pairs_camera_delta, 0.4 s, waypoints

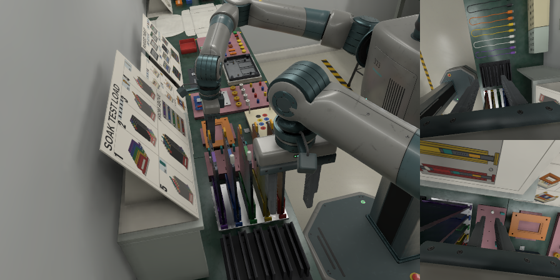R 2 -12 1142, 3 76 65, -13 -64 76, 26. L 156 123 658, 11 75 65, -98 17 -4, 60. Camera 893, -11 -75 -65

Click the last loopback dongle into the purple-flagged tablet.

R: position x=+2 y=+80 z=+82 rotation rx=+0.0 ry=-0.1 rz=+0.1 | L: position x=+0 y=+0 z=+0
